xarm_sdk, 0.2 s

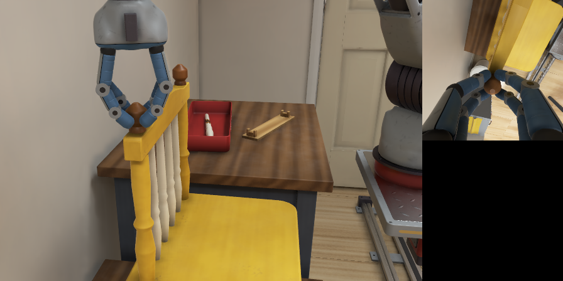R 805 364 1012, 0 1 -100, -94 -33 0, 5, tips 19 -10 147, 18 11 147, -18 11 147, -18 -12 147. Base. Camera 619 913 1191, 14 -92 -36, -99 -15 0
arm.set_servo_cartesian([805.2, 364.2, 1011.7, 179.9, 0.5, -70.8])
arm.set_gripper_position(32)
arm.move_thumb(18.7, -9.6, 147.0)
arm.move_index(18.4, 11.2, 147.0)
arm.move_middle(-18.4, 10.6, 147.3)
arm.move_ring(-18.4, -11.7, 147.3)
base.move(0.0, 0.0, 0.0)

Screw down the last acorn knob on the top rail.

arm.set_servo_cartesian([805.3, 364.3, 1011.0, 179.9, 0.5, -74.8])
arm.set_gripper_position(3)
arm.move_thumb(18.7, 5.7, 139.4)
arm.move_index(18.4, -10.2, 135.9)
arm.move_middle(-18.4, -11.1, 136.2)
arm.move_ring(-18.4, 10.3, 136.2)
base.move(0.0, 0.2, 0.0)
